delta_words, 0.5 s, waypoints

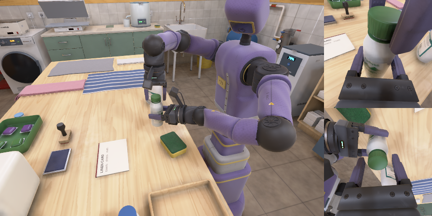R -27 312 528, 0 100 1, -100 0 4, 51. L -31 382 529, -90 18 39, 39 0 92, 47. Camera 493, -1 57 82, 100 1 0

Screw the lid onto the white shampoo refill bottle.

R right 4 up 38 away 3 tipaway 0 L left 5 down 26 away 16 ccw 1 close 10
